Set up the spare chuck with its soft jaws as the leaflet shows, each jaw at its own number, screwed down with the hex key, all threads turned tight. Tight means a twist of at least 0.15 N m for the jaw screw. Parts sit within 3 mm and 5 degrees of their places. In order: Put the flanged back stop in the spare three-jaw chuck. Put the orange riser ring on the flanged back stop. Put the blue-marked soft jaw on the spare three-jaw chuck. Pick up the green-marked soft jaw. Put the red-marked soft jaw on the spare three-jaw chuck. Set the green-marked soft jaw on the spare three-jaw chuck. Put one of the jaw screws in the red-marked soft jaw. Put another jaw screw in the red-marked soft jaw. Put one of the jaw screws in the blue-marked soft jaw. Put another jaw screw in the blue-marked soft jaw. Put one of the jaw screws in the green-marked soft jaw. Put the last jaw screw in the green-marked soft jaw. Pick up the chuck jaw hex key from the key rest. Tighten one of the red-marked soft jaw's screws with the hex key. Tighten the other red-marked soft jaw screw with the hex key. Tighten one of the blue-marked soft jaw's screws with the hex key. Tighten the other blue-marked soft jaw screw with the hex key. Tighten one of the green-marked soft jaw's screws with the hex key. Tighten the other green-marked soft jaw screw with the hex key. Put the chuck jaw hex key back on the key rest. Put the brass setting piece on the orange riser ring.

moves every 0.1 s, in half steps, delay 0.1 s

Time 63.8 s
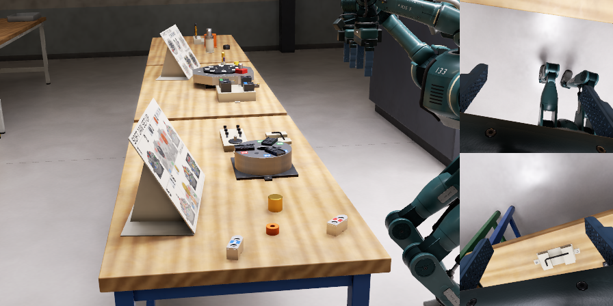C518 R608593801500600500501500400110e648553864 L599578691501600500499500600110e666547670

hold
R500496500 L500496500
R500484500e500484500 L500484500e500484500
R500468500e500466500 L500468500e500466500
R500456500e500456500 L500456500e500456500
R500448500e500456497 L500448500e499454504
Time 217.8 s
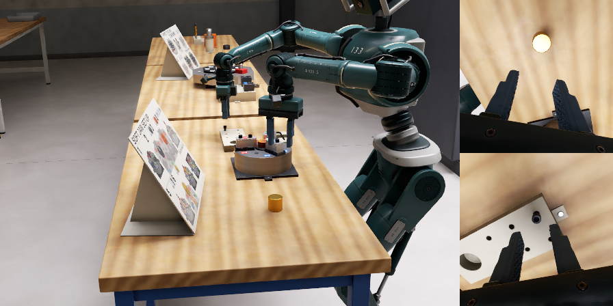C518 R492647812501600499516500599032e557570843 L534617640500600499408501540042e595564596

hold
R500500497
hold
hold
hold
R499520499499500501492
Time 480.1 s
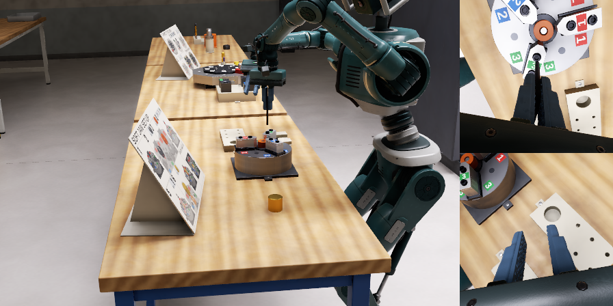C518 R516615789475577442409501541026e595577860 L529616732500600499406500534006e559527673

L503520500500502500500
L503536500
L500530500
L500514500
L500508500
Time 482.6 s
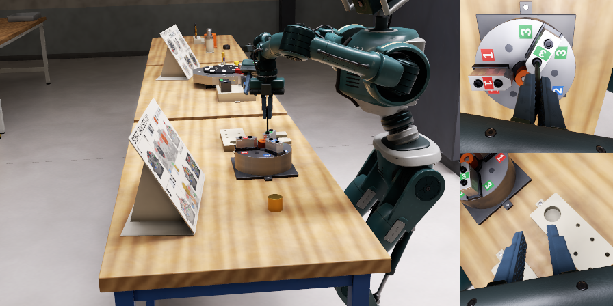C518 R516616789475577442409501541026e595577860 L528623729500600499590499457006e545554659

L496500504500616500500
L497500506501616501500e496516499
L497500506501616501500
L499500507500616500500
L500500506501618499500e496516502
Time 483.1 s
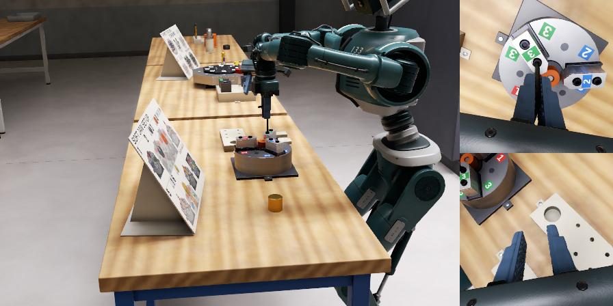C518 R516615789475577442409501541026e595577860 L527623731500600498503498400006e544559659

L500500506503618500500
L503500506503616500500
L503498506501608501500e497512500
L502494504500568500500
L500488503
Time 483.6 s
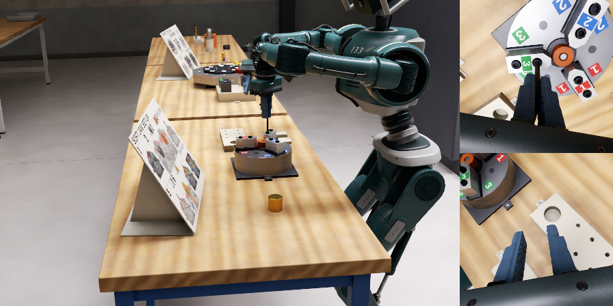C518 R516615789474577442409501541026e595577860 L528623732500600498422499438006e543562660

L500490500
hold
L500500500500500500500
hold
L500500500500492500500
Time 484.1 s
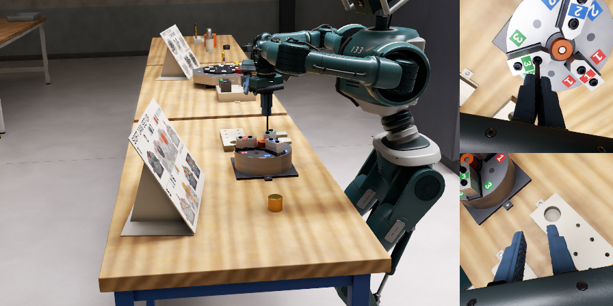C518 R516615789474577442409501541026e595577860 L528621732500600499419499441006e543562660

L500494497500452500500
L498488496500408500500e506480497
L498488496500388500500e507474498
L498488496500382500500e507474498
L498488496500382500500e507474498
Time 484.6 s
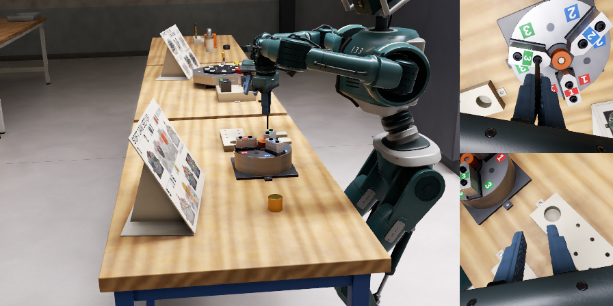C518 R516615789475577442409501541026e595577860 L528619731500600499487499401006e544557659

L500488494500384500500e507476498
L501490496500384500500e508474497
L503490497500382500500e508474500
L504494496499384499500e510472501
L503498497500384500500
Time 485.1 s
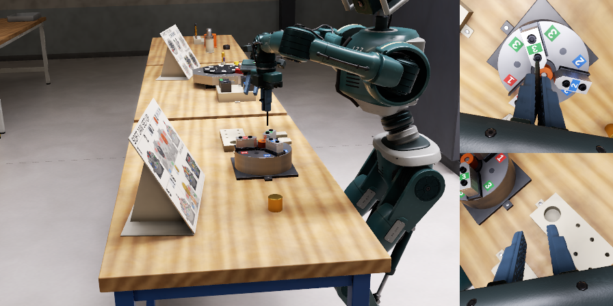C518 R516615789474577442409501541026e595577860 L528616730500600499576499435006e546550659

L504500498500384500500e510474504
L506500500500382500500
L506498500500382500500e512472508
L506500500501384499500
L504500501501384499500e515468513
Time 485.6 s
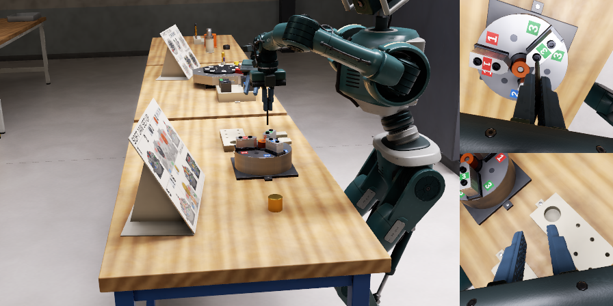C518 R516616789475577442409501541026e595577860 L529616730500600499592500539006e549543660

L503500503500384500500
L502498504500382500500e516466520
L502500504500382500500
L502500504500384500500e520468526
L500500506500384500500
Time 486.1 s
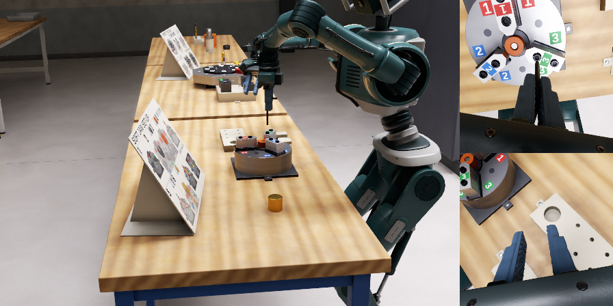C518 R516615789474577442409501541026e595577860 L530616731500600499506501600006e554533666

L499498504500384500500e523468529
L497500503500384500500
L497500503500382500500e514482521
L497500503500390500500e502498507
L496500502500432500500
